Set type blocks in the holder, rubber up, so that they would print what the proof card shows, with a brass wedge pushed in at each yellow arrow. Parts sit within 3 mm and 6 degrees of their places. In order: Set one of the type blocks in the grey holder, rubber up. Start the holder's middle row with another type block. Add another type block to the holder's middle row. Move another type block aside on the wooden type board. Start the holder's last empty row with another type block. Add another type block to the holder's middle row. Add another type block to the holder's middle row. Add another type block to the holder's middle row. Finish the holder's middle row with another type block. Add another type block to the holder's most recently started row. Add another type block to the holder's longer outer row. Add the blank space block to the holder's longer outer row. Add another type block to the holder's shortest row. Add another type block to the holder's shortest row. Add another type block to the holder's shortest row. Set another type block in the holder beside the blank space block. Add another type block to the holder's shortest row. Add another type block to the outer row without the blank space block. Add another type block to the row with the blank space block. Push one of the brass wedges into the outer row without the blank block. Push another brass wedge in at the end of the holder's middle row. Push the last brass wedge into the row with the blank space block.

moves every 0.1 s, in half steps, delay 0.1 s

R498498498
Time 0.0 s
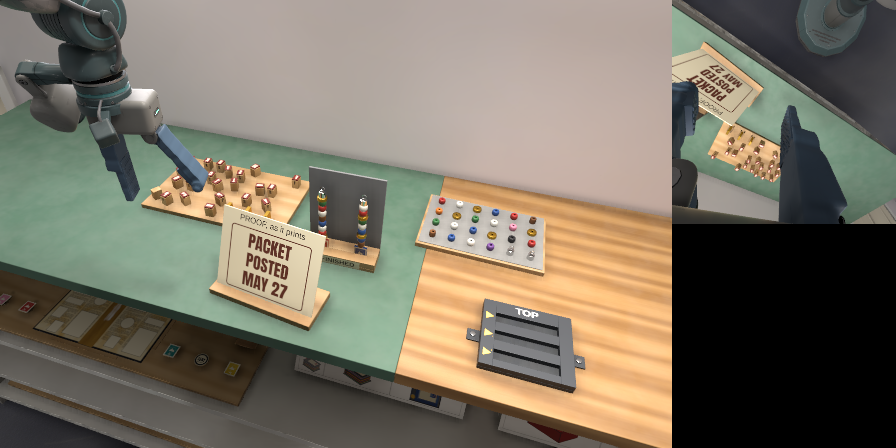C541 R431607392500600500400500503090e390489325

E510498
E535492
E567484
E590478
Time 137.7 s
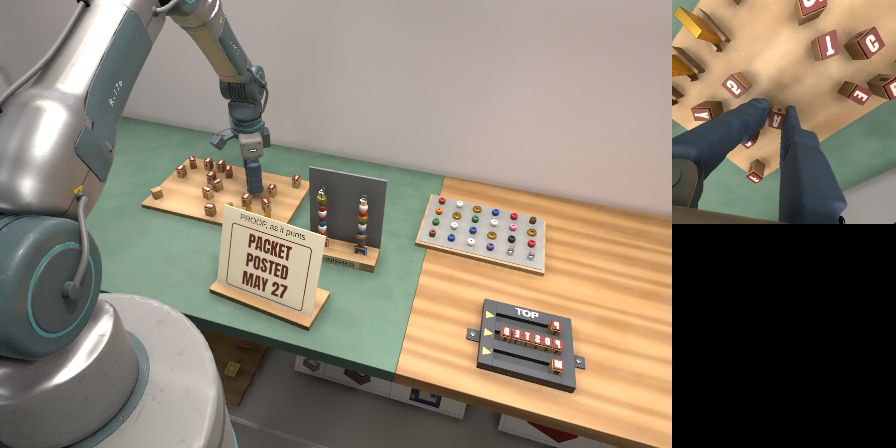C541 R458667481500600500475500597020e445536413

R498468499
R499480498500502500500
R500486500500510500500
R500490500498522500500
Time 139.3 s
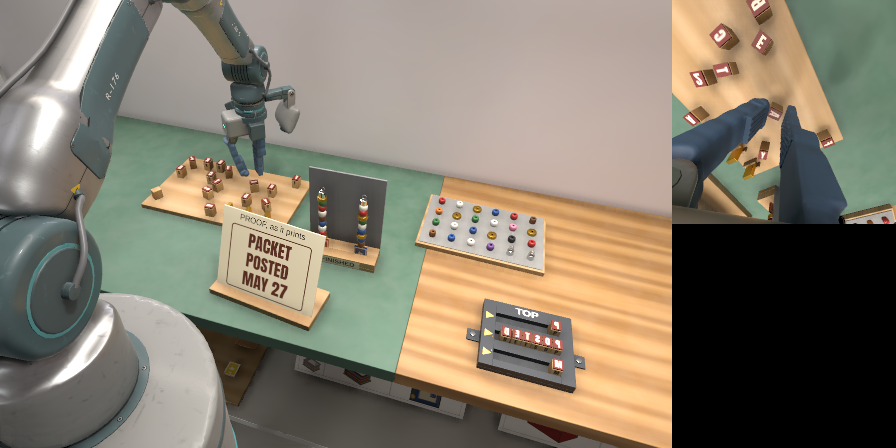C541 R460657482500600500592500538020e446531410

R503500499500522500500
R501506498500510500500
R499506498
hold
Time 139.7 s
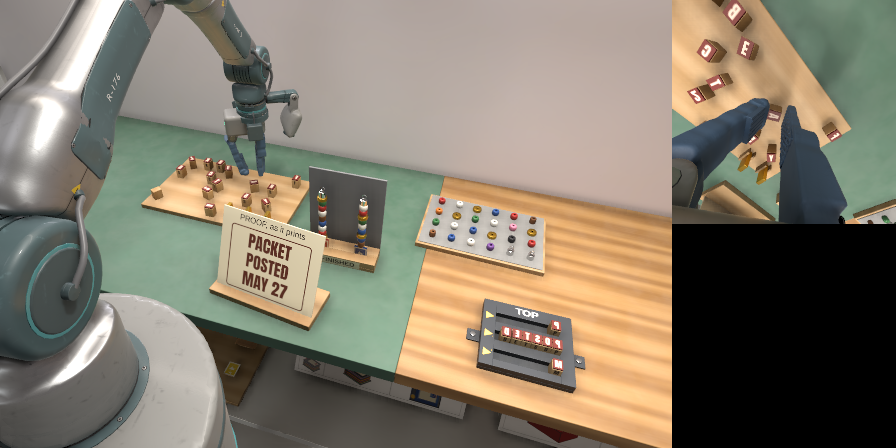C541 R460658482499600500597501525020e446531411

hold
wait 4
R501504498501500498503
R501514498
R499520498
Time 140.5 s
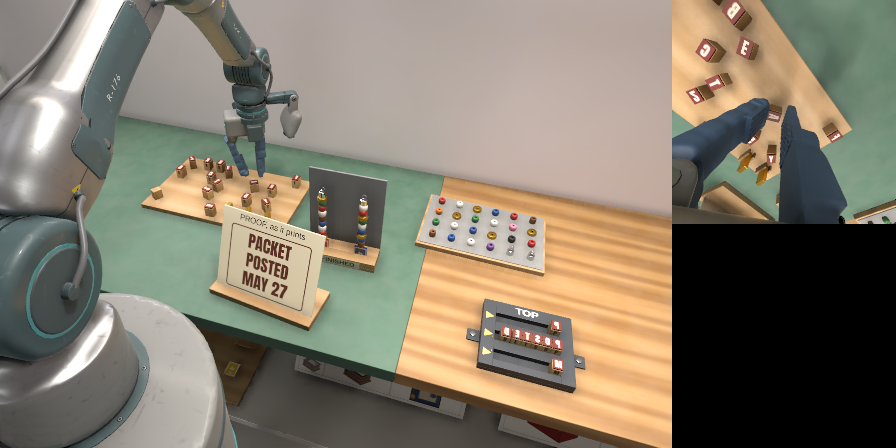C541 R460659482500600500597500525020e446532411

R497522497
R497520497
R497520497
R499514498
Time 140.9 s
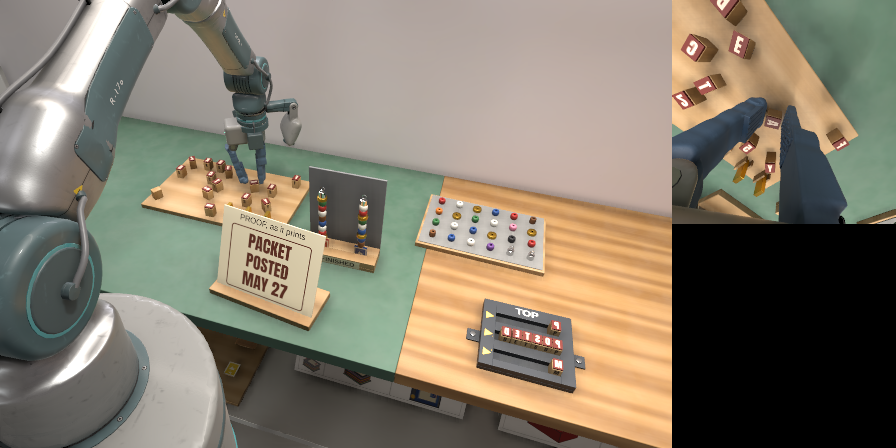C541 R460664482500600500597500525023e446535412

R499508498
hold
hold
R499498498
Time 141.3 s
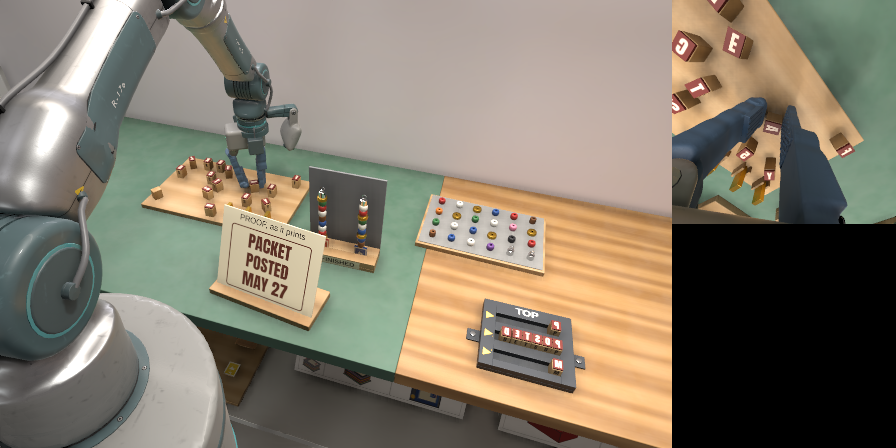C541 R460666482500600500597500525023e446537413

hold
R499498498500500500492
hold
hold
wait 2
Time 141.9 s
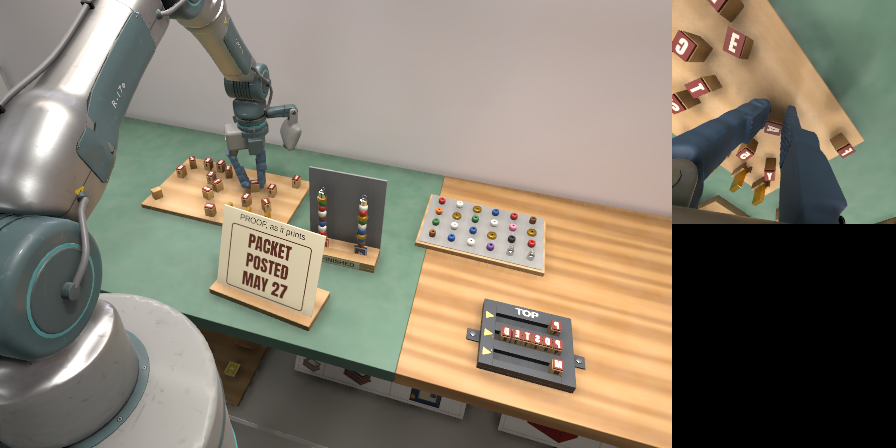C541 R460666482500600500597500525019e446537413

hold
R499478498
R501460498
R504442499
R513440497500498500500
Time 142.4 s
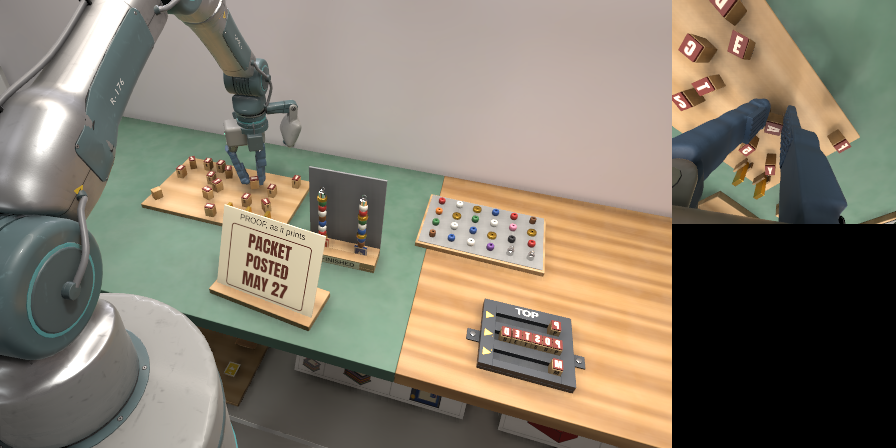C541 R460663482500600500597500525019e446534412

R540438498500496500500
R570442494500492500500
R600444490500490500500
R616448482501488498500
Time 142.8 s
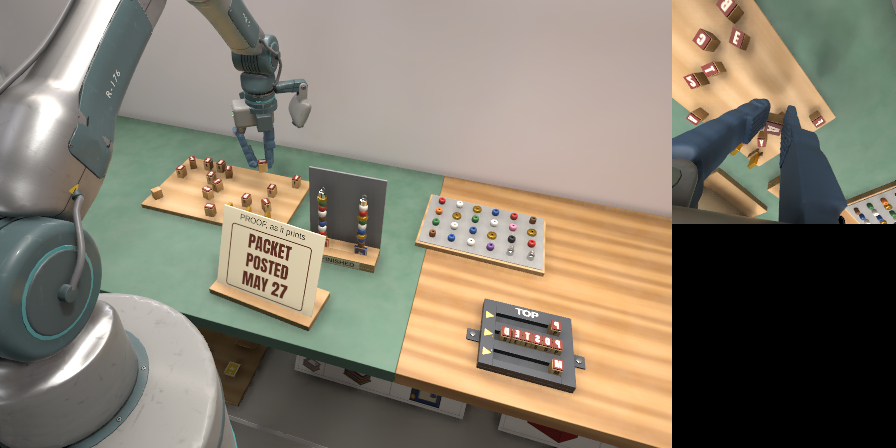C541 R468651482500600501596500528019e450528408

R623452476501486496500
R623458468499484496500
R623466463500482496500
R621468457502480496500
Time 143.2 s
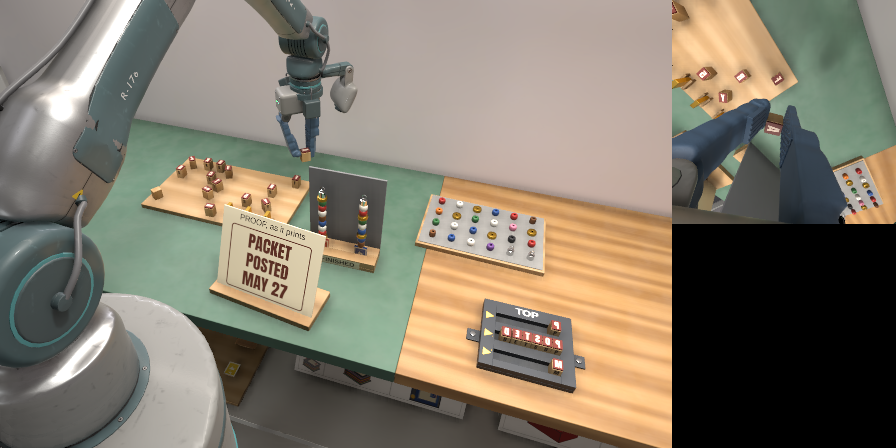C541 R493641477501600501593498537019e462525402

R619472450502478496500
R618474442502478496500
R615480436502478496500
R612482430502478497500
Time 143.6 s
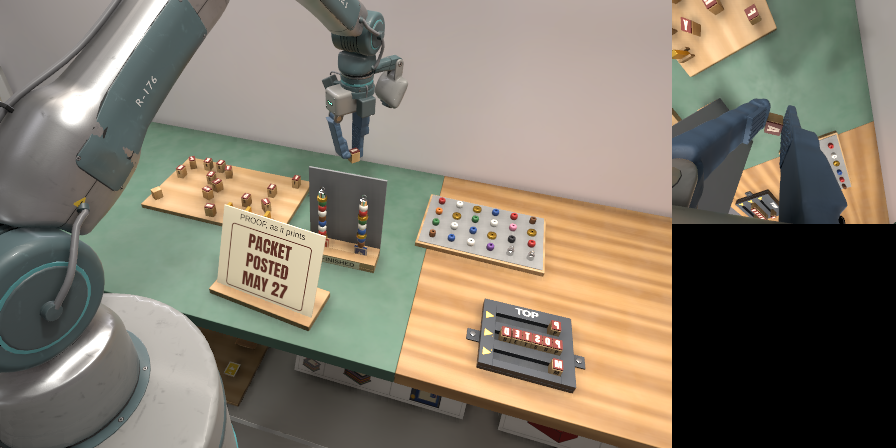C541 R516636469503600502587497550019e474524395

R606486424502476497500
R601490418501476496500
R598494412501476496500
R594496407503476497500
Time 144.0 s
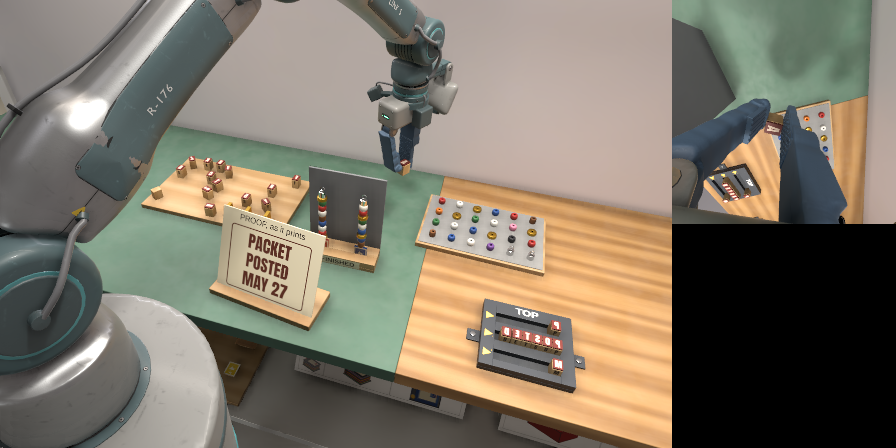C541 R540633454504600504577495564019e485522386

R587500400503476497500
R583504396504476496500
R575506391502478496500
R569510388502478496500
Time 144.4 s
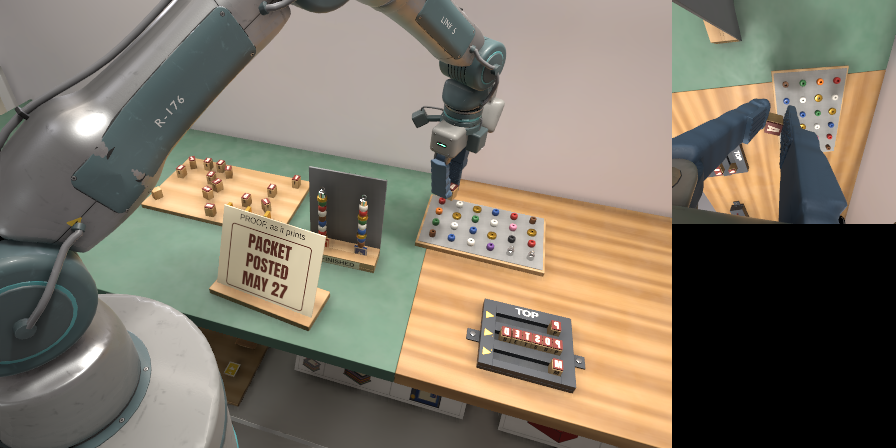C541 R561634431505600507563491577019e494521375

R561514385502478496500
R557520381503478498500
R550522379502480499500
R544526379502482499500
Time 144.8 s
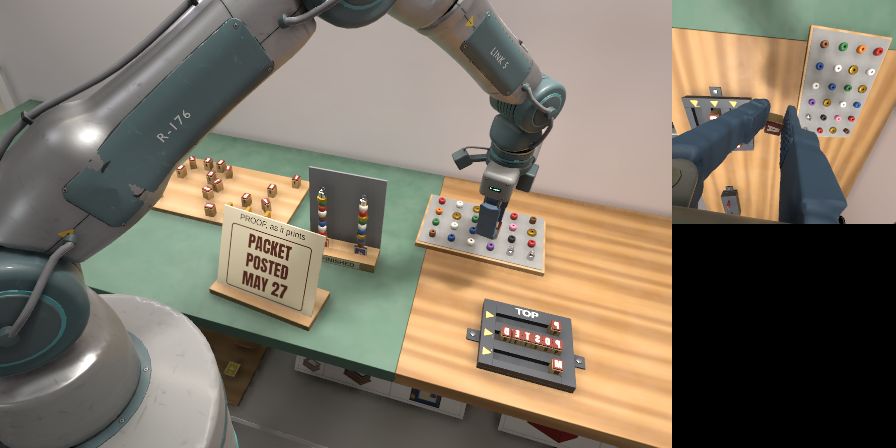C541 R575637408505599510549488586019e502521362

R535530378501482497500
R530536377501484497500
R522542381501486497500
R516546390500488500500
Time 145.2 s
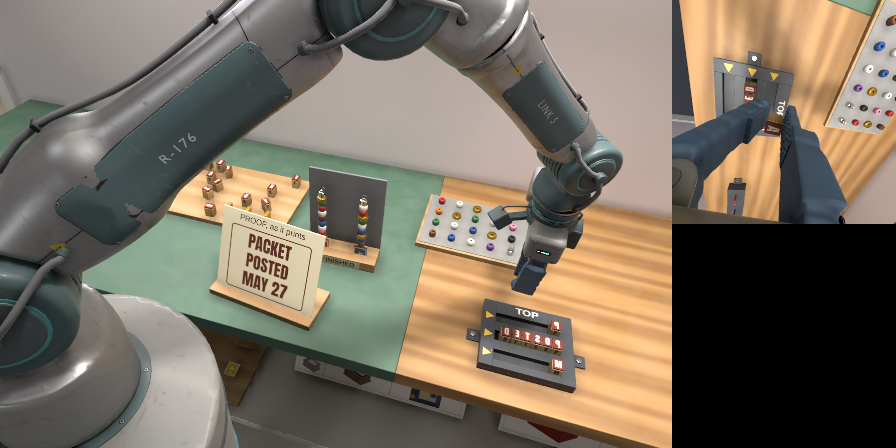C541 R584645382505599512538487592019e509522350

R507548412500492500500
R503546437499496498500
R499538466499498498500
R498528488
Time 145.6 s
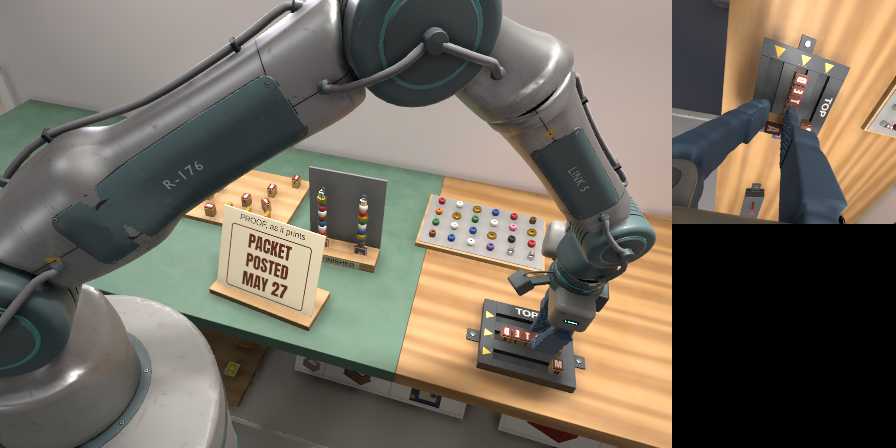C541 R586655364504599513532486594019e514527340

R497512499
hold
hold
hold
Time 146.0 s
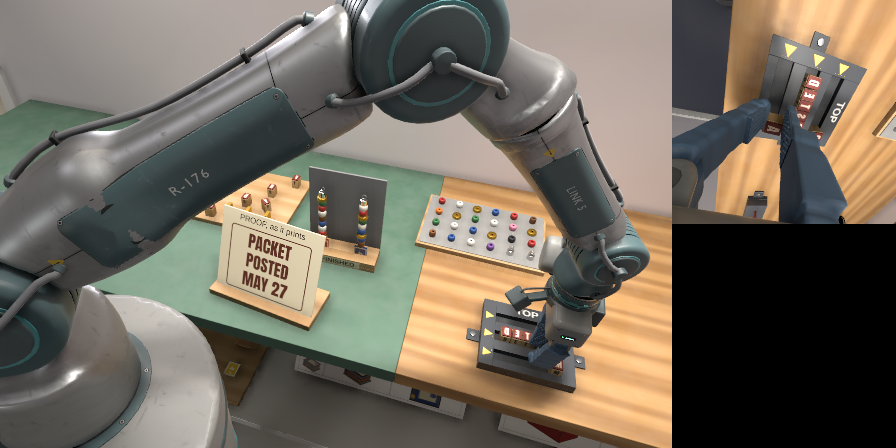C541 R586659362504599513531486594019e516529340

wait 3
R501508496502498499500
R503518495504498499500
R501522496
R499516498
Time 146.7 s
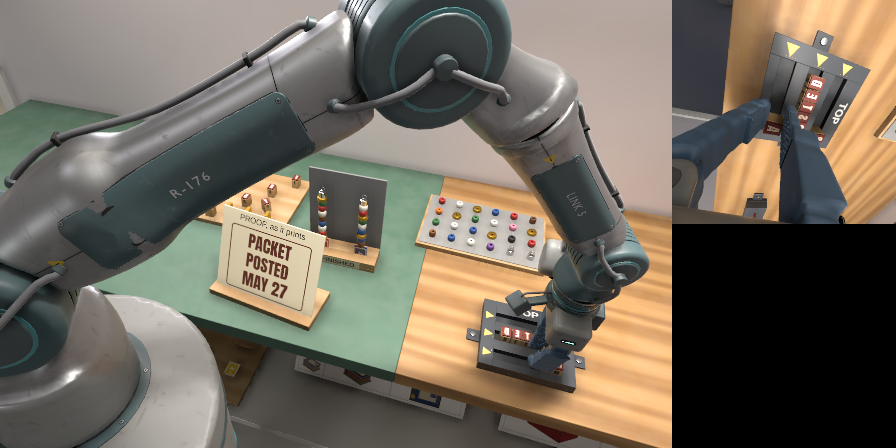C541 R587661362504599514530485594019e517531339

R497510499
R497506499
R497502497
R497502497
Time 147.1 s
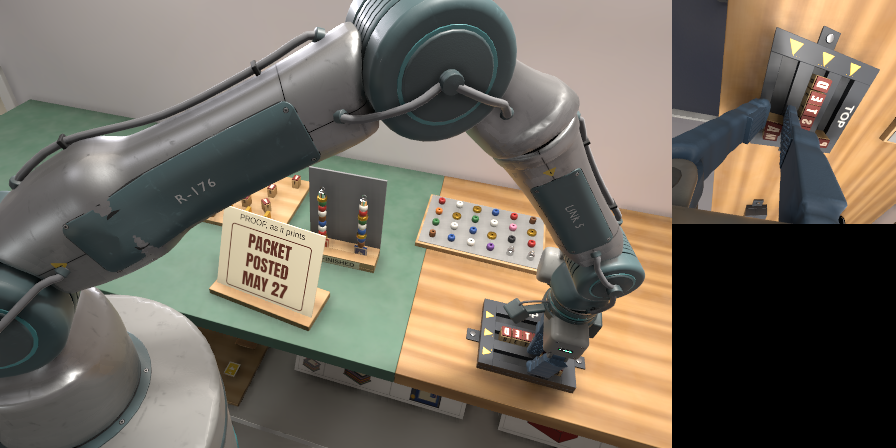C541 R587664362505599515530485594019e518533339

R499504496495500504500
R499504498487500506500
R500504500483500505500
R502502499484500503500
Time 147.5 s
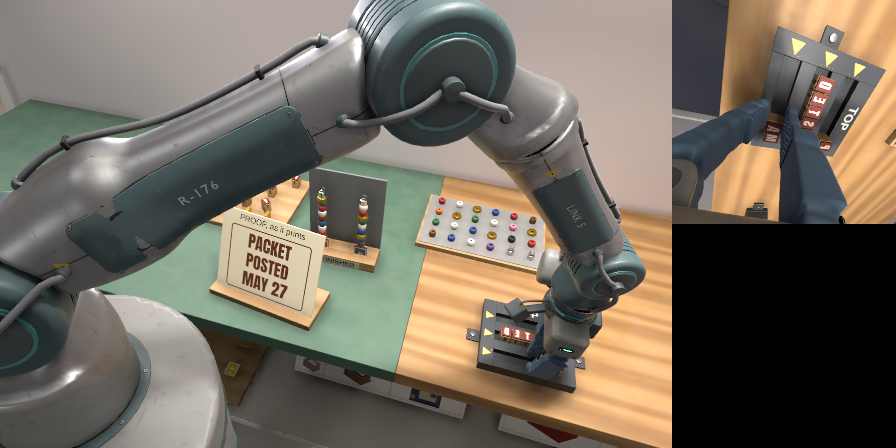C541 R587665362502599510531489595019e519535341

R503500497488500502500
R503498497
R501498497
hold
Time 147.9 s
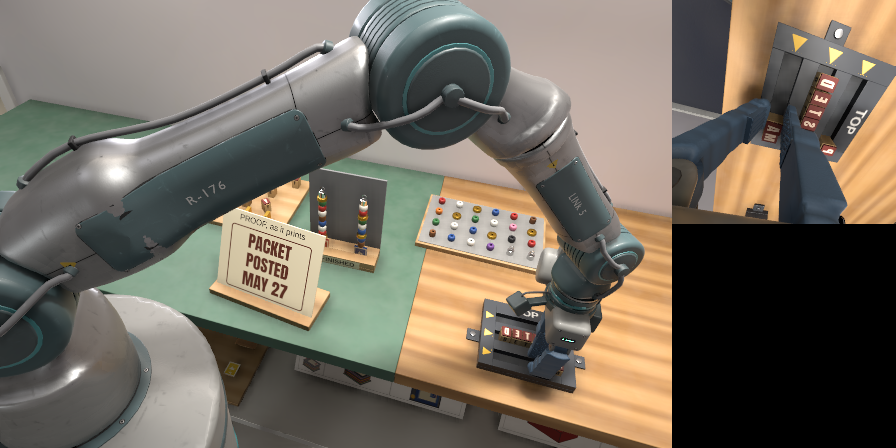C541 R588666362500600502531498595019e519537344

hold
R499498498500500500510
R499498498500500500504
hold
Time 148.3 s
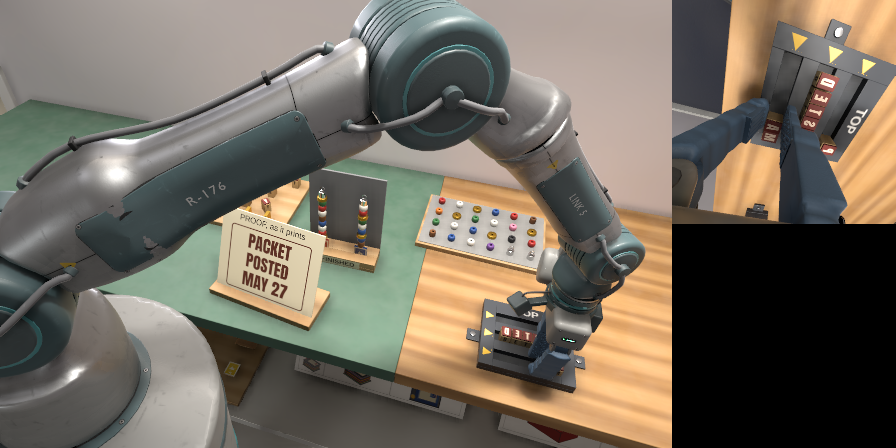C541 R588666362500600502531498595028e519537344

hold
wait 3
R497496499
R498496501
hold
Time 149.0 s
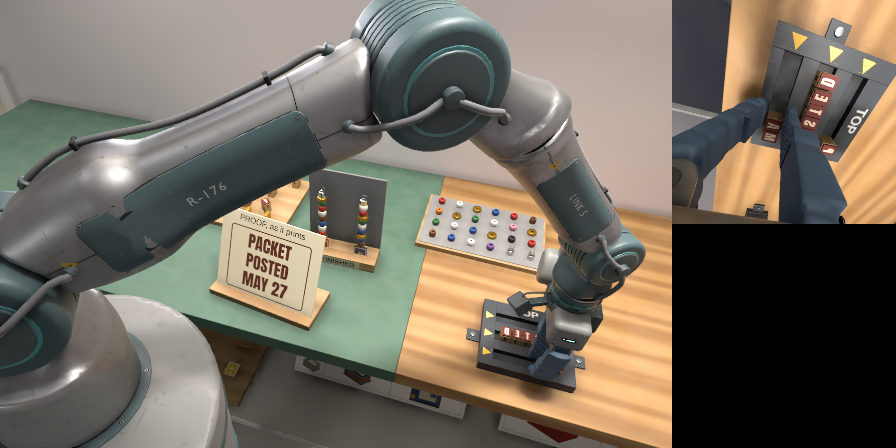C541 R588666362500600502531498595023e519538344

hold
hold
R497480499
R499460503
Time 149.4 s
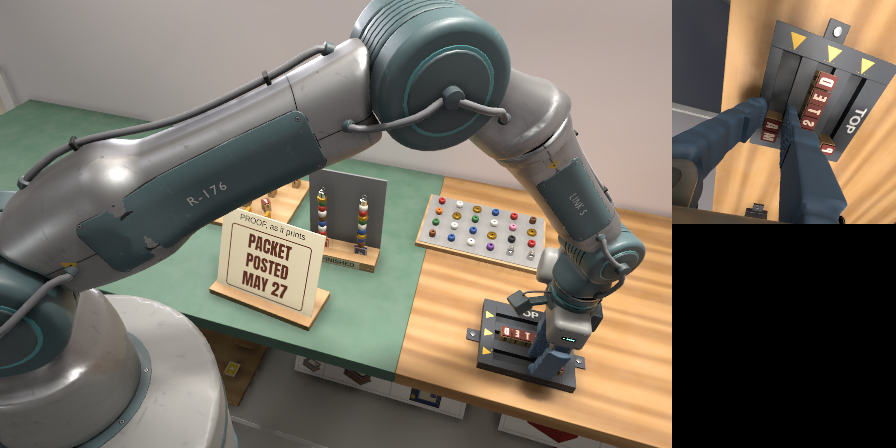C541 R588666362500600502531498595023e519538344

R499446517500498500500
R499446536
R497446570500494500500
R493446599500490500500
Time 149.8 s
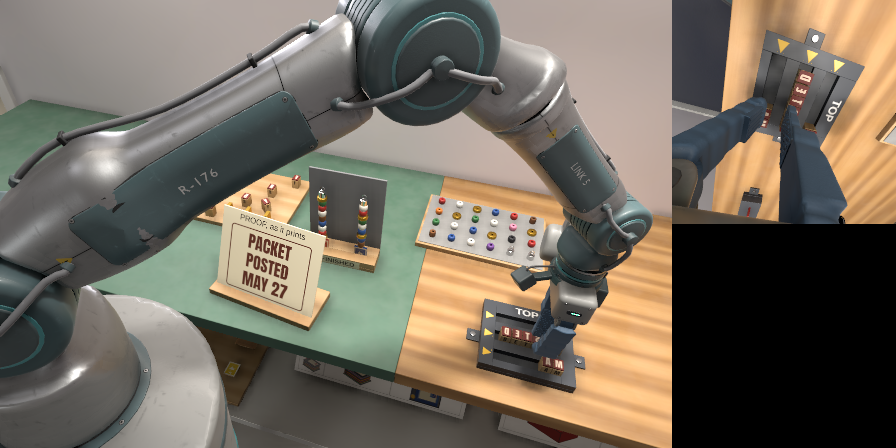C541 R588656367500600502530498595023e516533346

R487450617500488500500
R480456622500488500500
R472462625500486500500
R465466625500484500500
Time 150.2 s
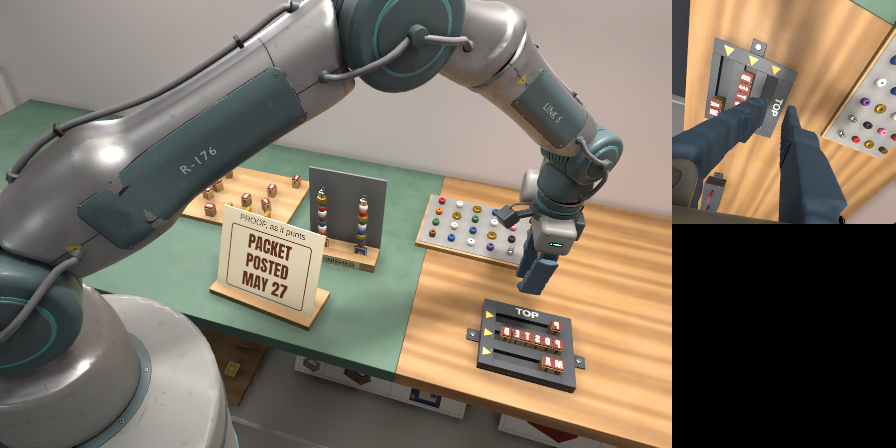C541 R586646392500600501522499598023e512531357

R456472623502484500500
R449474620502482500500
R439478616502482500500
R431482612500480502500
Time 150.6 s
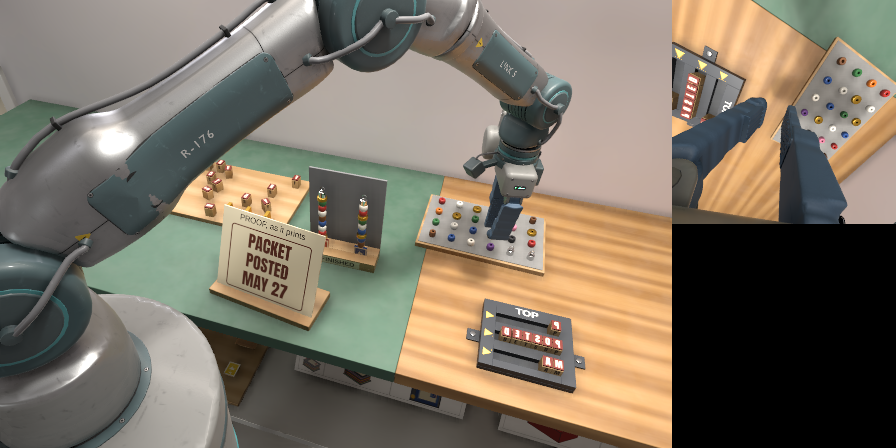C541 R576641418500600501509499600023e506533370

R422484608500480500500
R414488603500480500500
R404490594502480500500
R397494584502480500500
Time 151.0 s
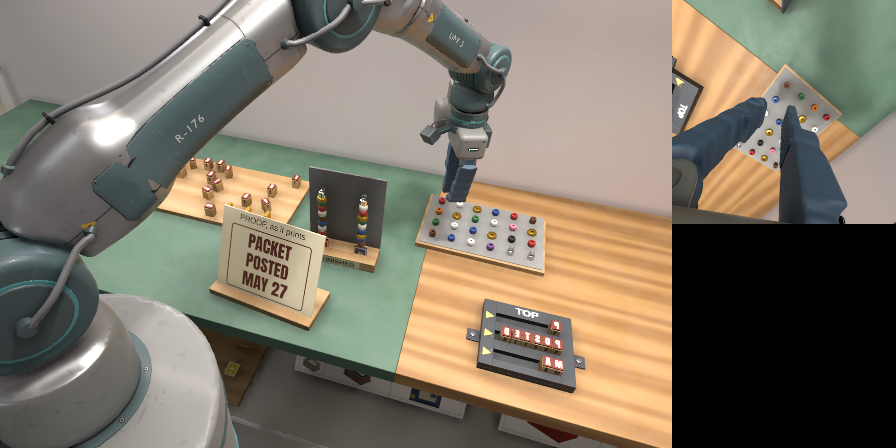C541 R560639441500600500495500600023e497533382

R390498574502480500500
R384502567500478502500
R378504557500480502500
R373506547500480500500
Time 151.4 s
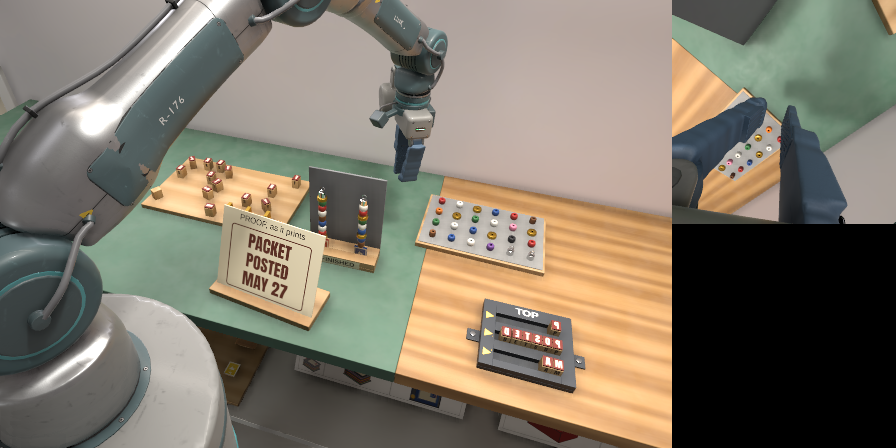C541 R537639457500600500479500598023e486530391

R369508535502480500500
R369508527502482501500
R367512516499484502500
R366514509499484502500
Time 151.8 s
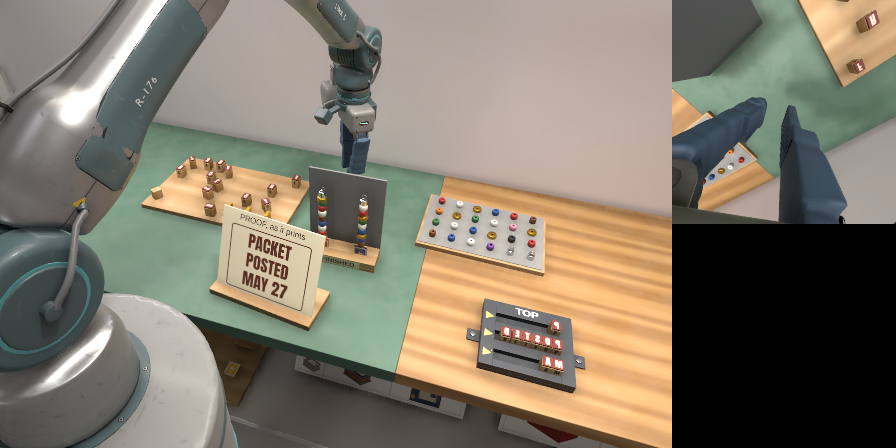C541 R510642465500600500467500594023e472524396

R365518501500484500500
R367520493500486500500
R370524486499488502500
R381528481499490502500
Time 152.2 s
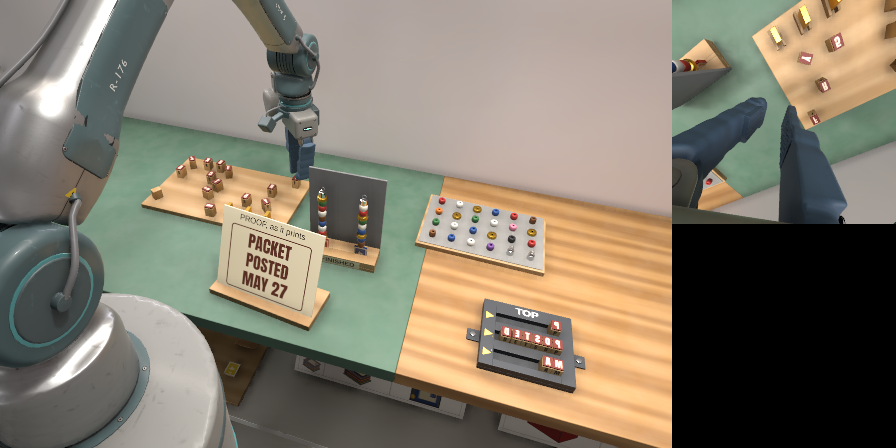C541 R482646465501600500457500590023e459518398

R403532480500492500500
R428534483502494501500
R459530487
R484524491
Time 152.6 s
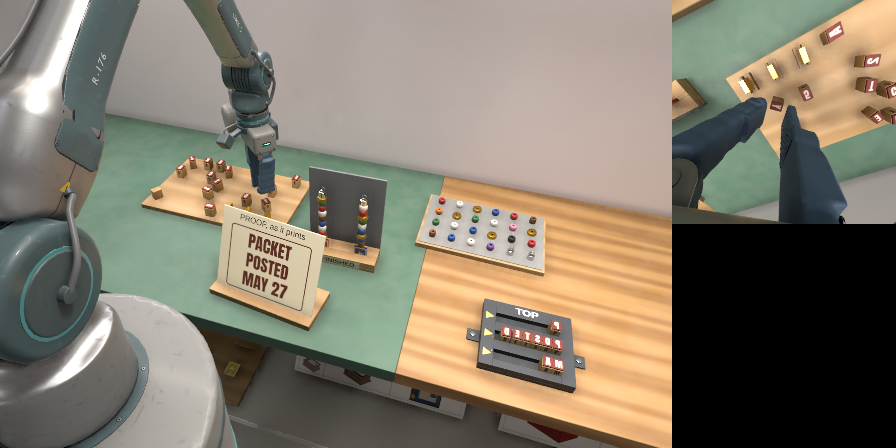C541 R464654462501600500452500588023e449517400

R497512496499500502500
hold
R500498500
hold
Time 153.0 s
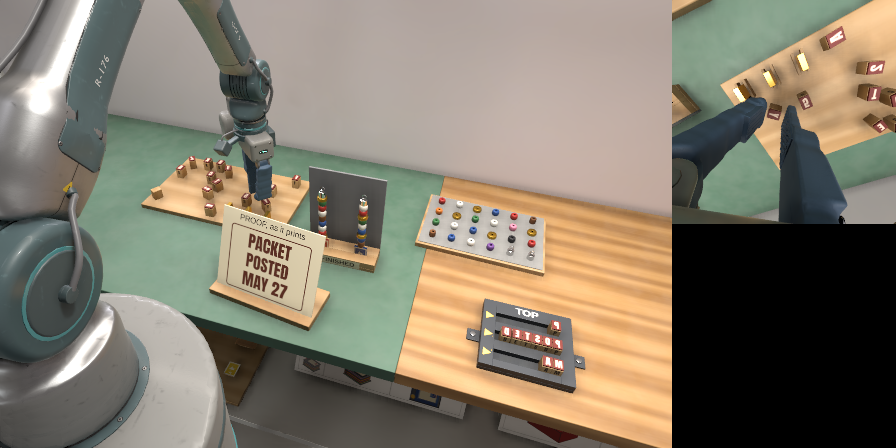C541 R463657461500600500452500588023e448519402

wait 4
R499504497500500500503
R501514498
R501522498
R499528497
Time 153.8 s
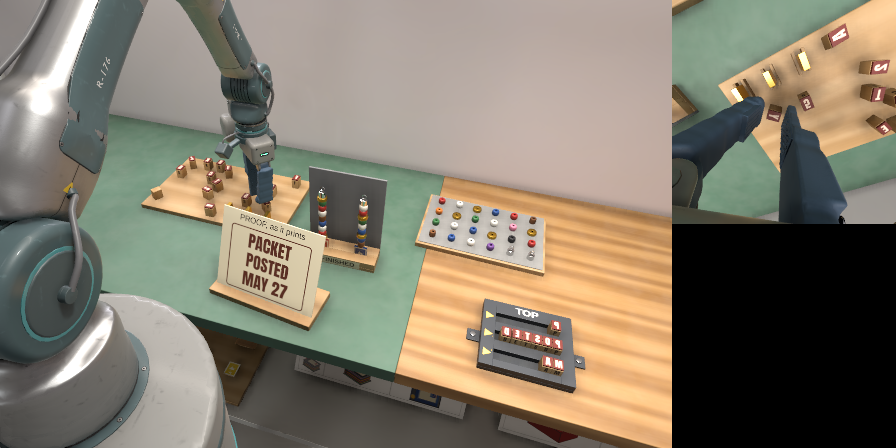C541 R463659462500600500452500588026e449520403

R500530496
R500528496
R499520497
R499512497
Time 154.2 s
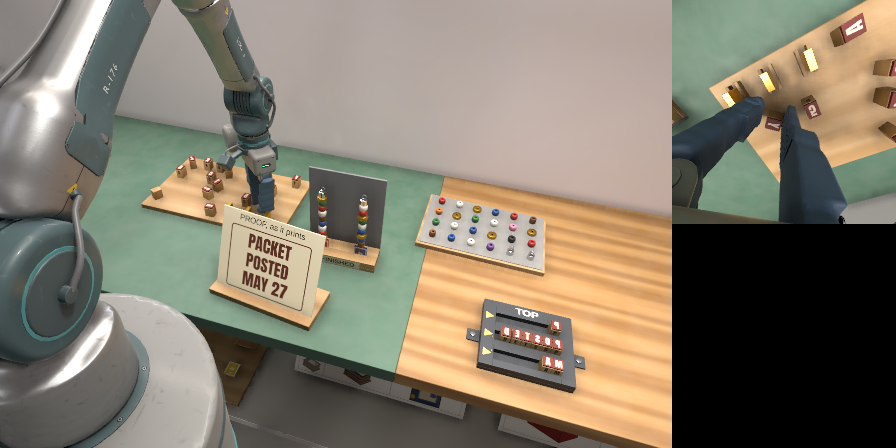C541 R463665461500600500452500588026e449524405

R498502499
hold
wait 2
R499498497501500498490
hold
